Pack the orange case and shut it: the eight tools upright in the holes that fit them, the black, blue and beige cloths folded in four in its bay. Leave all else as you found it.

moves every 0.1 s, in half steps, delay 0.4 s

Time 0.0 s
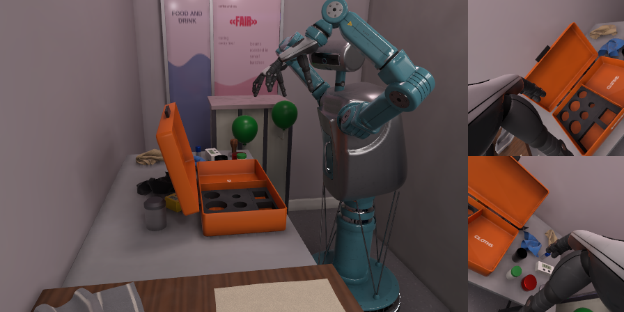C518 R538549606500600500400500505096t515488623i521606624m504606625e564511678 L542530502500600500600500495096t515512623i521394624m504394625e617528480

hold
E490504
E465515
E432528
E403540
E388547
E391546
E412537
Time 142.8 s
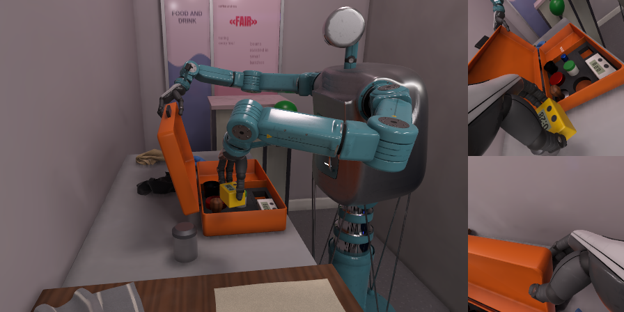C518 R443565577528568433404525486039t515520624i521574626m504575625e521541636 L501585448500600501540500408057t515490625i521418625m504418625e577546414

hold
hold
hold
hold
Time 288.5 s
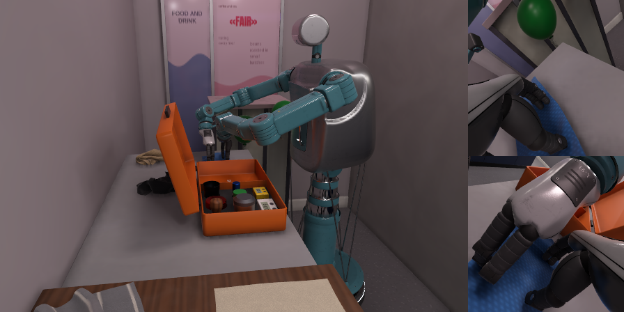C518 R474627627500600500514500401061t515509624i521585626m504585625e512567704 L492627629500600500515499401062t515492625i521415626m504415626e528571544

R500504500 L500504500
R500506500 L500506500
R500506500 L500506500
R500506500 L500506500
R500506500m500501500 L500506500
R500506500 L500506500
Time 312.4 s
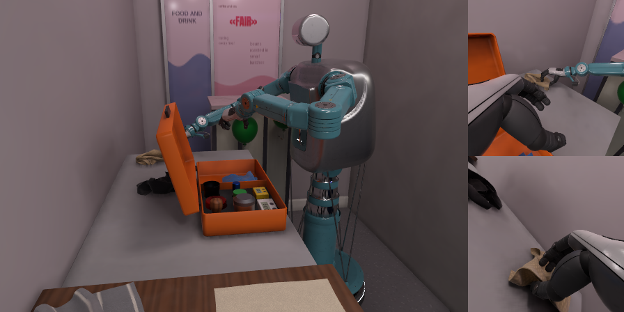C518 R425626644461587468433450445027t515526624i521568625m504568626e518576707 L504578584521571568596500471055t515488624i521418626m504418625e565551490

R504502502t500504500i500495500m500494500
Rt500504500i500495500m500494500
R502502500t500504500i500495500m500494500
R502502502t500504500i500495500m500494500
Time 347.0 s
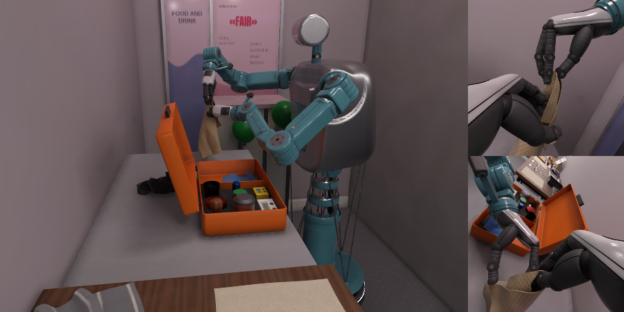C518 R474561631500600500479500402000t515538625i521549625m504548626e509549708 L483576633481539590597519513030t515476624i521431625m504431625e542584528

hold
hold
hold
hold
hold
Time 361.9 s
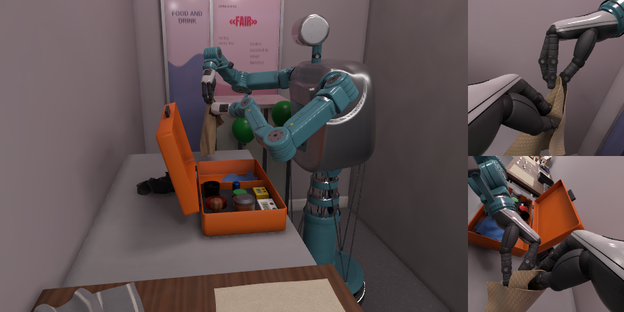C518 R474560632504600496467498406000t515538625i521549625m504548626e510549710 L482574632480544588597519513000t515462625i522452625m505453625e539580527

R500492508492524490500 L500482486488496500500
R502496504488524490500 L500482486486496498500
R502498502486522490500 L500480486484496498500
R504500502484522490500 L500480488484498500500e484458496
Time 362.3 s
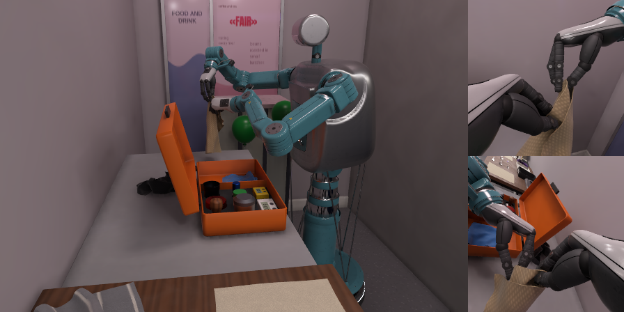C518 R474558634511599489450495414000t515538625i521549625m504548626e512549714 L482570628479552583597519514000t515462625i522451625m505453625e536574525

R504500500484522492500 L500482488484498500500
R506502500484520492500 L498482486484496498500
R506500500484520492500 L498480488484496498500t501485495
R504500498484522490500 L498480488484496500500
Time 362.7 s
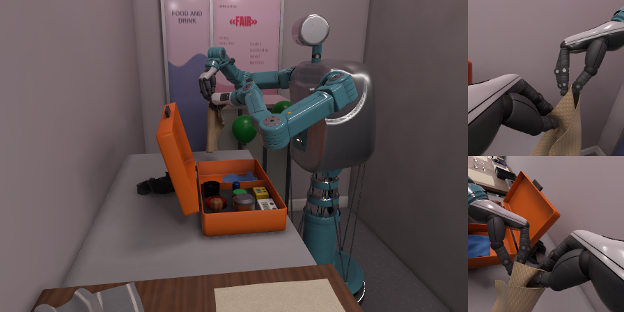C518 R475557635515596478435493424000t515538625i521549625m504548626e514550717 L482566625477560577597519515000t515462625i522451625m505453625e534567524

R504500498484522490500 L500480488484498500500
R506502498484522492500 L500480488486498498500
R506502498484522492500 L500480488486496498500
R506502498484520492500 L500480488484496500500
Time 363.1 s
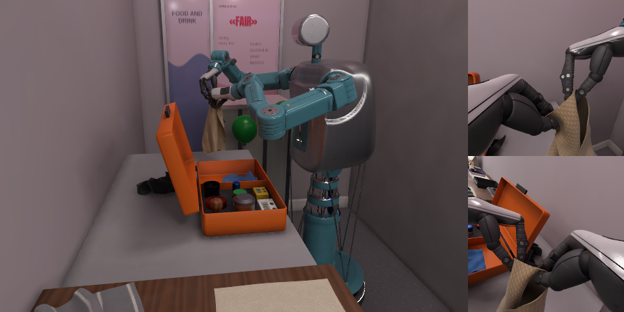C518 R476557634516592464424489436000t515538625i521549625m504548626e517553721 L482563622475568569597520514000t515462625i522451625m505453625e531559524

R506502494482520492500 L498480488482496500500
R504504488480518492500 L498478486480496498500
R502504480478516494500 L498476486478496498500
R502506474476516496500 L498474484478494500500
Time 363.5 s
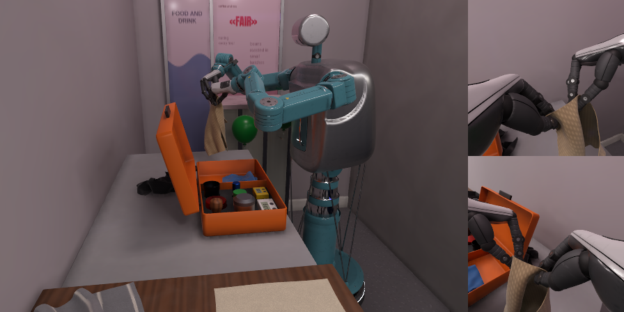C518 R477557633515586451414488451000t515539625i521549625m504548626e521555725 L482559619474576560597521514000t515462625i522451625m505453625e529553525

R502506470476514498500 L498474484476494500500e492452514
R504506472478514498500 L498476484476494498500e494452512
R504506474478512498500 L498478486478494498500e496456512
R502506476480512498500 L498480488482496498500
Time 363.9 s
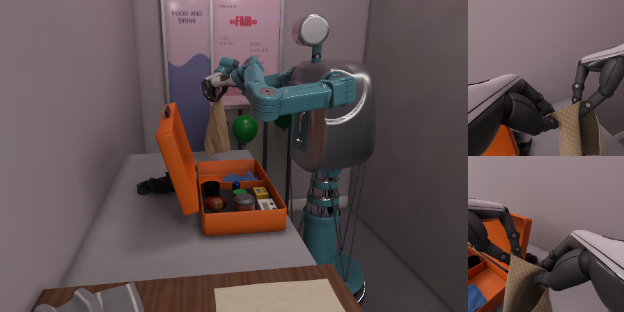C518 R477557630512577437407486465000t515539625i521549625m504548626e523559727 L481554615473584548596523514000t515462625i522451625m505453625e527545527

R500506478484510498500 L498482490484496500500
R500504484488508498500 L500486492488496500500
R500502488490506498500 L500490494490498500500
hold
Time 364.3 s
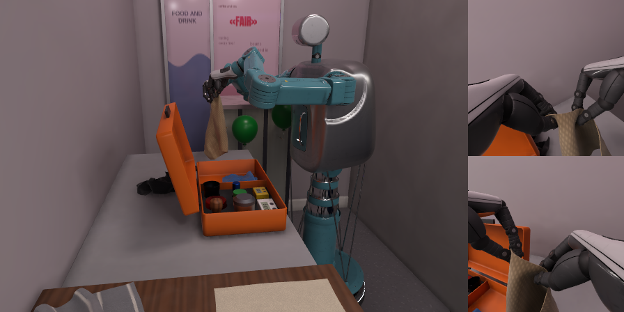C518 R478558624506565424404483478000t515539625i521549625m504548626e525565726 L481549611472591532596525514000t515462625i522451625m505453625e525535530

Re500496502
R500500500
hold
hold
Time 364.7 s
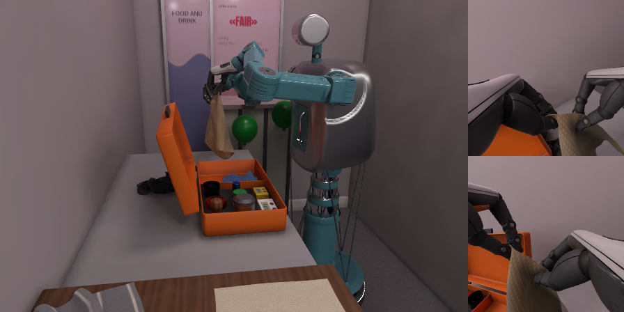C518 R478558620502557418403483485000t515539625i521549625m504548626e525570723 L480546609472593522596526514000t515462625i522451625m505453625e525530532

hold
R500502500
hold
R500502500
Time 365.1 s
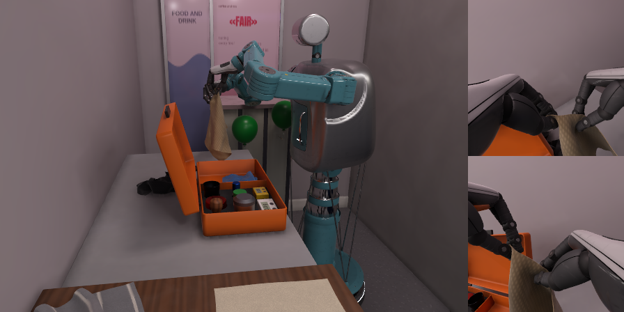C518 R478558619502557418403483486000t515539625i521549625m504548626e525569723 L480546609472593522596526514000t515462625i522451625m505453625e525530532

hold
hold
hold
hold
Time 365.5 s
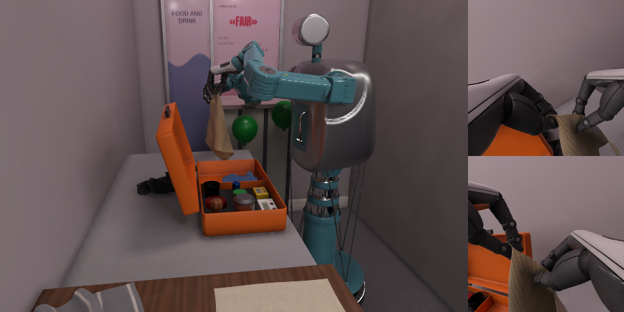C518 R478559619502557418403483486000t515539625i521549625m504548626e525569723 L480546609471593522596526514000t515462625i522451625m505453625e525530532

hold
hold
hold
hold
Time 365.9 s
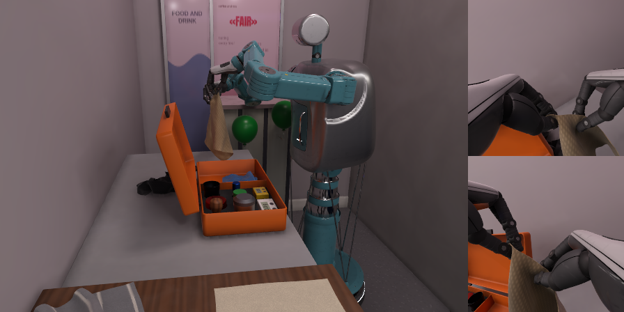C518 R478559619502557418403483486000t515539625i521549625m504548626e525569723 L480546609471593522596526514000t515462625i522451625m505453625e525530532

hold
hold
hold
hold
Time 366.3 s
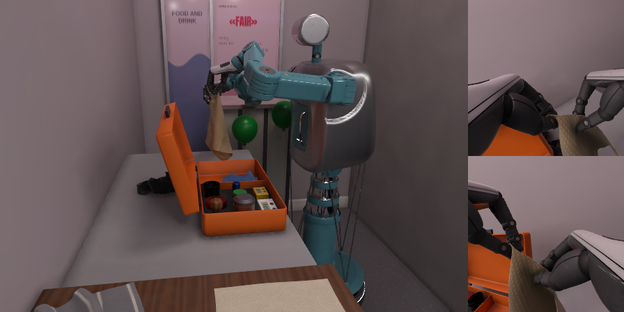C518 R478559619502557418403483486000t515539625i521549625m504548626e525569723 L480546609471593522596526514000t515462625i522451625m505453625e525530532

hold
hold
hold
hold
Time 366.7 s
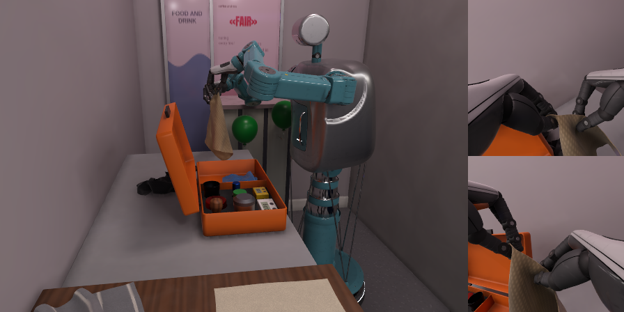C518 R478559619502557418403483486000t515539625i521549625m504548626e525569723 L480546609471593522596526514000t515462625i522451625m505453625e525530532

hold
hold
hold
hold
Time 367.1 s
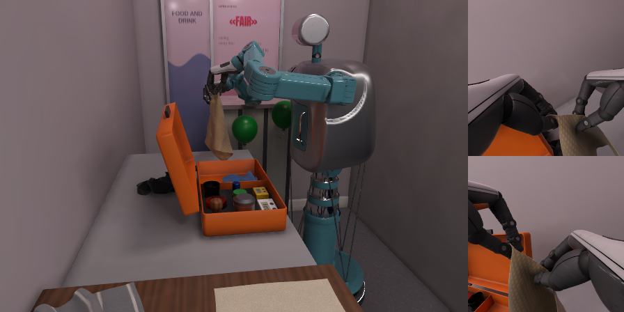C518 R478559619502557418403483486000t515539625i521549625m504548626e525569723 L480546609471593522596526514000t515462625i522451625m505453625e525530532

hold
hold
hold
hold
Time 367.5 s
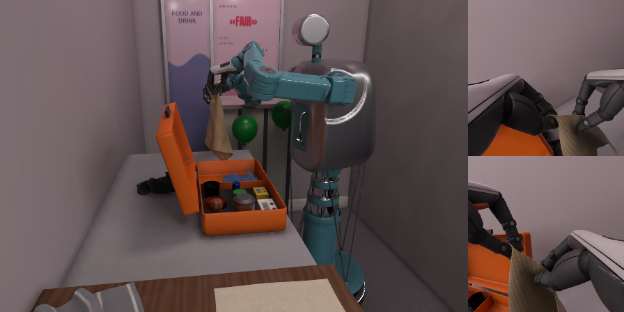C518 R478559619502557418403483486000t515539625i521549625m504548626e525569723 L480546609471593522596526514000t515462625i522451625m505453625e525530532

hold
hold
hold
hold
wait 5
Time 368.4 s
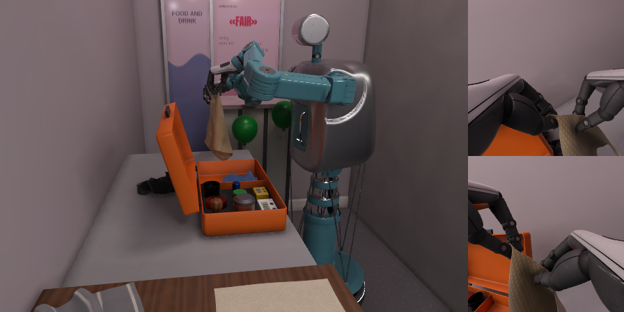C518 R478559619502557418403483486000t515539625i521549625m504548626e525569723 L480546609471593522596526514000t515462625i522451625m505453625e525530532

hold
hold
hold
hold
hold
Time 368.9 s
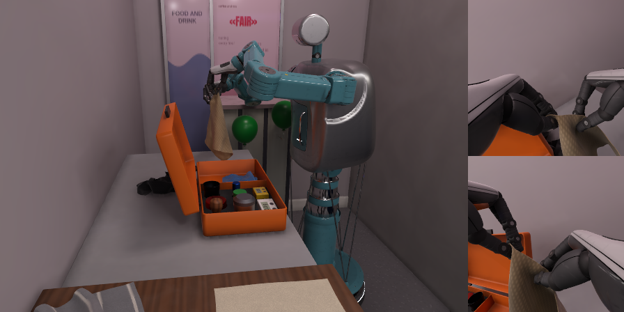C518 R478559619502557418403483486000t515539625i521549625m504548626e525569723 L480546609471593522596526514000t515462625i522451625m505453625e525530532

hold
hold
hold
hold
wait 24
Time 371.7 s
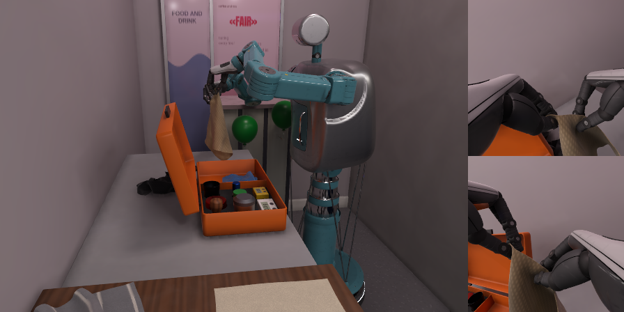C518 R478559619502557418403483486000t515539625i521549625m504548626e525569723 L480546609471593522596526514000t515462625i522451625m505453625e525530532

hold
hold
hold
hold
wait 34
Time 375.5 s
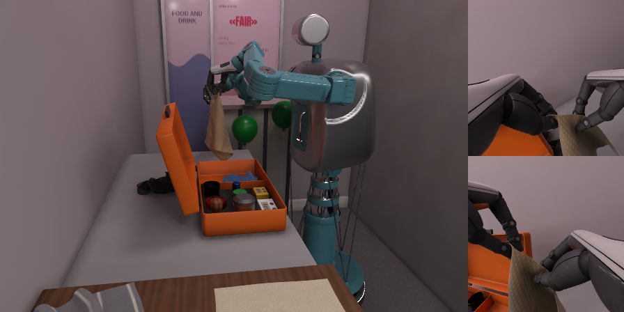C518 R478559619502557418403483486000t515539625i521549625m504548626e525569723 L480546609471593522596526514000t515462625i522451625m505453625e525530532

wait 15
Rt501509497i500497499m500500499
Rt500495499i500511501m499512500
Rt500482499i500522501m500523500
Rt500478500i500524500m500524500
Rt500482500i500517499m500516499
Rt500492500i500510499m500509499
hold
hold
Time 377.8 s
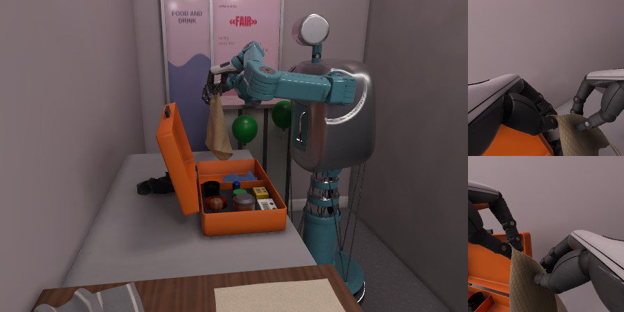C518 R478559619502557418403483486008t515534624i521557626m504558626e525569723 L480546609471593522596526514000t515462625i522451625m505453625e525530532

hold
hold
hold
hold
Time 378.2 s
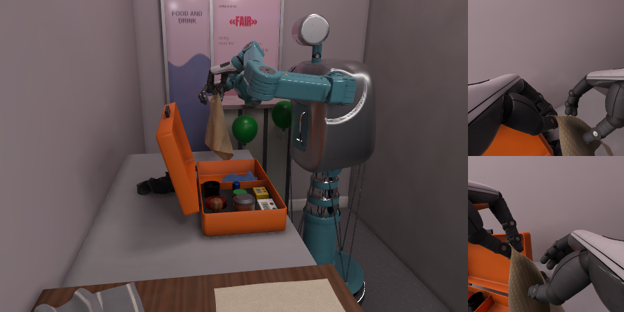C518 R478559619502557418403483486043t515517624i521576625m504575625e525569723 L480546609471593522596526514000t515462625i522451625m505453625e525530532

hold
hold
hold
hold
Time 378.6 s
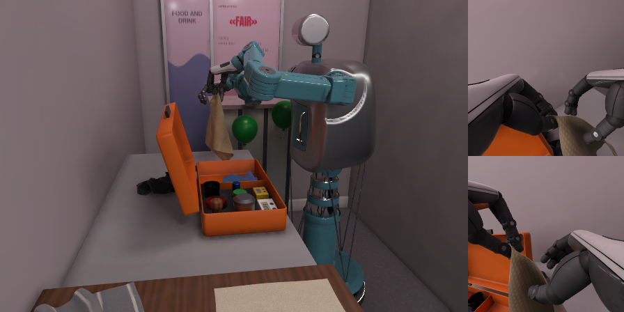C518 R478559619502557418403483486044t515517624i521577625m504576625e525569723 L480546609471593522596526514000t515462625i522451625m505453625e525530532

R500496508 L498498500
R500488516 L496498498
R500480526 L496496498
R498478534 L496494496
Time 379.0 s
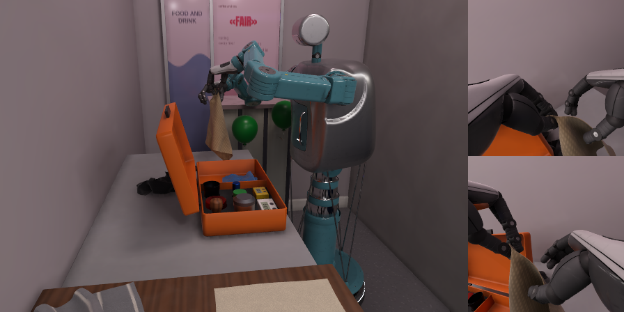C518 R478559619502557418403483486044t515517624i521577625m504576625e525569723 L480546609471593522596526514000t515462625i522451625m505453625e525530532

R498480536500502500500 L492492498500498500500
R500486534500506498500 L488492498500494502500
R502498526502514496500 L486490498500490504500
R502510520502520494500 L484488500500486506500
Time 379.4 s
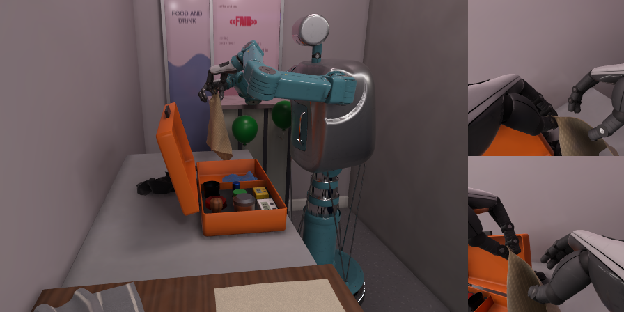C518 R478557623502557418403483486044t515517624i521577625m504576625e527567726 L480546609472593522596526514000t515462625i522451625m505453625e525530532

R502516516502522494500 L482488500498484508500
R502518516502522494500 L480488500498482508500
R502520514502522492500 L478488500498482508500e496482522
R502518514502522492500 L478488500498482508500e498476522
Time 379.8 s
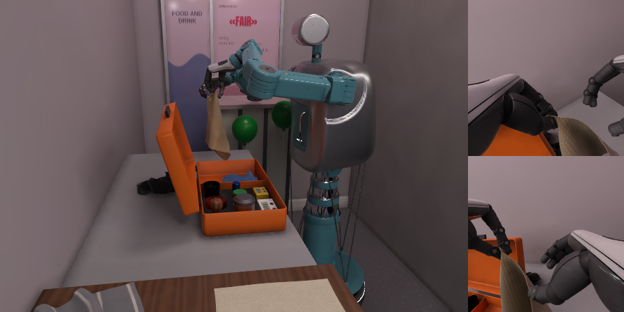C518 R478554630498557418402484491044t515517624i521577625m504576625e530564731 L477544608469593521595527518000t515462625i522451625m505453625e525529533

R502518514502522494500 L480488500500482506500e500472522
R504518514502522494500 L480486502500484508500e500474524
R504520514502522492500 L480486502498484508500e500476524
R502520514504522492500 L480488500498482508500e500478526
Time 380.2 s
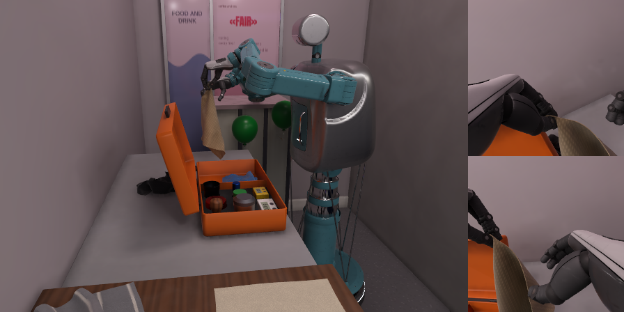C518 R478558633488558420401489507044t515517624i521577625m504576625e531566731 L473541608462591515590533529000t515462625i522451625m505453625e524526538

R502518514504522494500 L480488500500484508500e502474522
R502516512502522494500 L482488500500484508500e504476522
R502516510502518494500 L484490500500486506500e502482522
R500514510502516494500 L484490500498488504500e500492520
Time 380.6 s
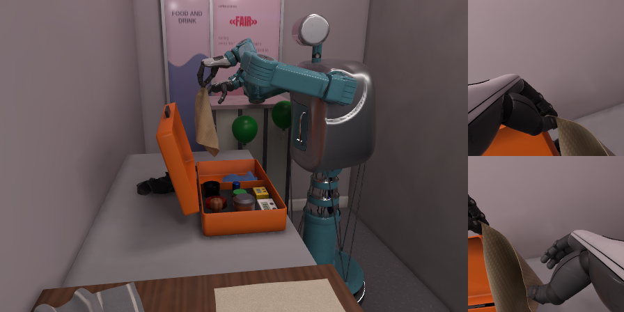C518 R478562636478560423403494523044t515517624i521577625m504576625e531568730 L468538608456589510584538540000t515462625i522451625m505454625e524520543

R502510508502514496500 L488492500498490504500e498498520
R502508506502510496500 L492496500500492504500e498500514
R500504504502506498500 L494496500e500498506
Le500498504
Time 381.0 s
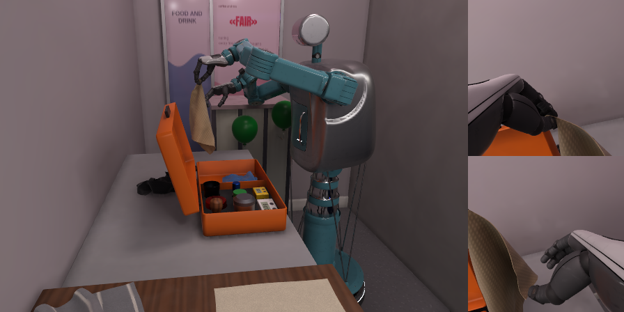C518 R478565639469563428407498538044t515517624i521577625m504576625e530570728 L464536608450587504576542549000t515462625i522451625m505454625e524516548

hold
hold
hold
hold
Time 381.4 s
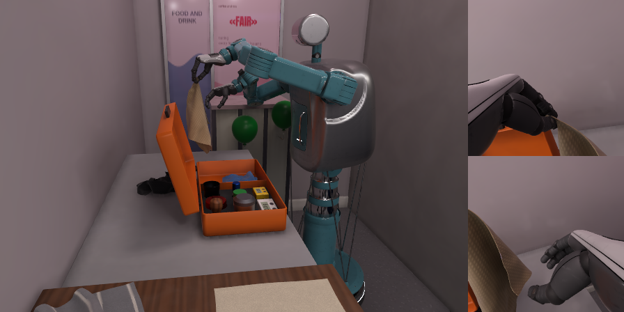C518 R478567641465564432411500545044t515517624i521577625m504576625e529570726 L462535608448586500573544553000t515462625i522451625m505454625e524515551

hold
hold
hold
hold
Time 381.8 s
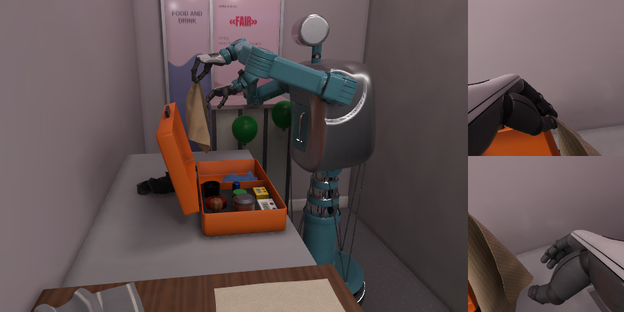C518 R478567641465564432411500545044t515517624i521577625m504576625e528571726 L462535608448585500573544553000t515462625i522451625m505454625e524515551

hold
hold
hold
hold
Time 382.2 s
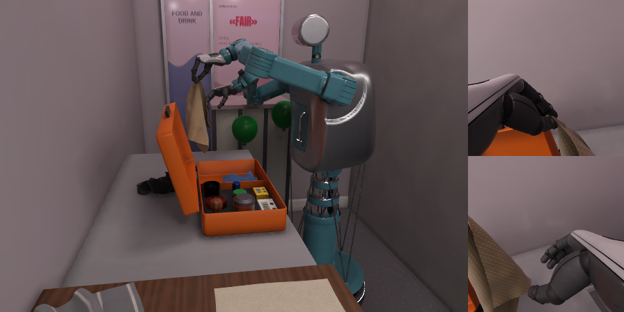C518 R478567641465564432411500545044t515517624i521577625m504576625e528571726 L462535608448585500573544553000t515462625i522451625m505454625e524515551

hold
hold
hold
hold
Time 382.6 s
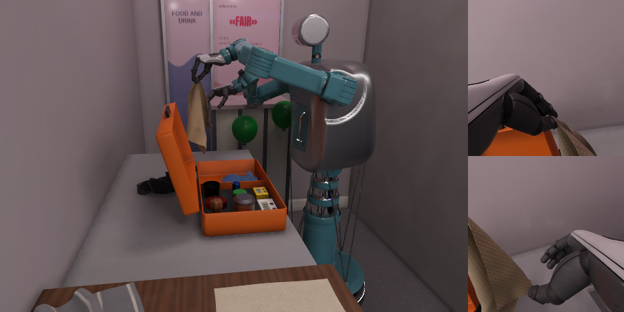C518 R478567641465564432411500545044t515517624i521577625m504576625e528571726 L462535608448585500573544553000t515462625i522451625m505454625e524515551

hold
hold
hold
hold
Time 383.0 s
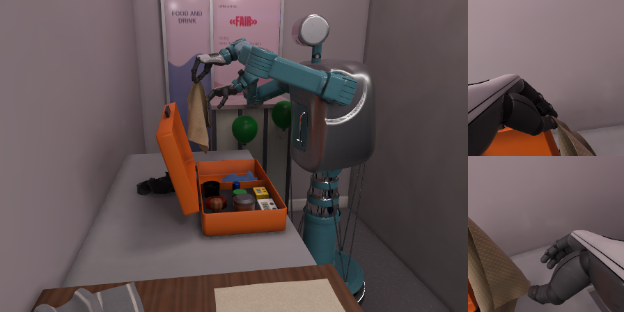C518 R478567641465564432411500545044t515517624i521577625m504576625e528571726 L462535608448585500573544553000t515462625i522451625m505454625e524515551

hold
hold
hold
hold
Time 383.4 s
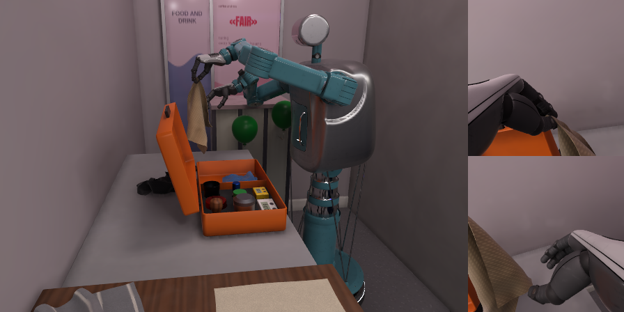C518 R478567641465564432411500545044t515517624i521577625m504576625e528571726 L462535608448585500573544553000t515462625i522451625m505454625e524515551

hold
hold
hold
hold
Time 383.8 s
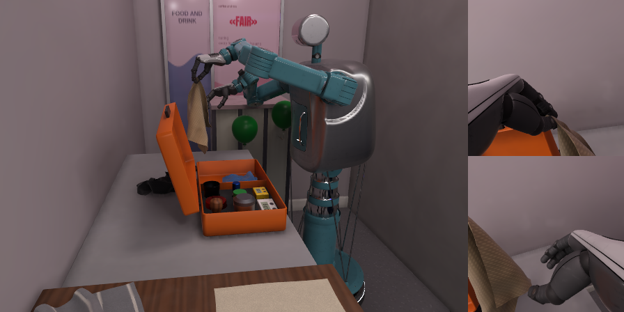C518 R478567641465564432411500545044t515517624i521577625m504576625e528571726 L462535608448585500573544553000t515462625i522451625m505454625e524515551

hold
hold
hold
hold
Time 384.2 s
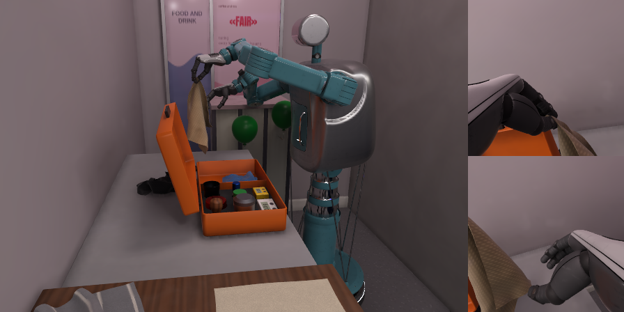C518 R478567641465564432411500545044t515517624i521577625m504576625e528571726 L462535608448585500573544553000t515462625i522451625m505454625e524515551

hold
hold
hold
hold
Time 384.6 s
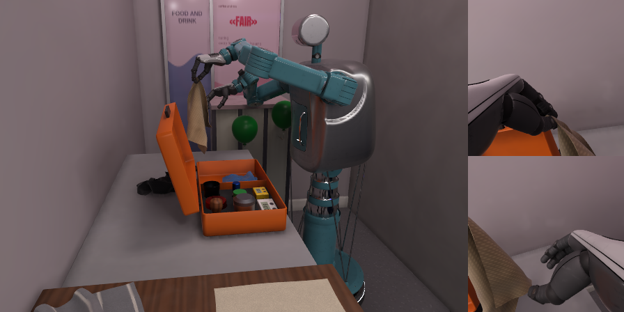C518 R478567641465564432411500545044t515517624i521577625m504576625e528571726 L462535608448585500573544553000t515462625i522451625m505454625e524515551

hold
hold
hold
hold
